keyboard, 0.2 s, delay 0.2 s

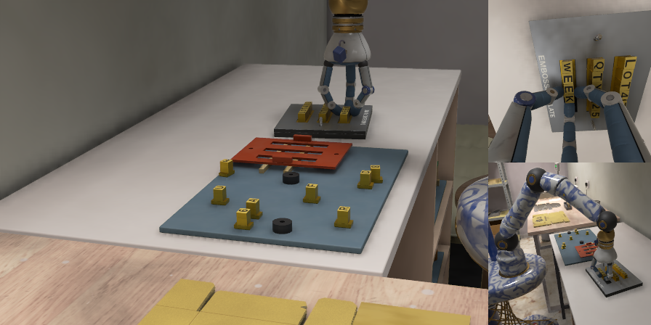R 189 364 1461, -1 100 -6, -69 4 73, 18, tips 0 -19 146, 15 8 145, -13 7 144. Base. Camera 395, -1 31 95, 100 3 0

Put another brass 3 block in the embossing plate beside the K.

> a3 r19 s4 e1 z3 thumb 0 -2 0 index 0 1 1 middle -2 2 1
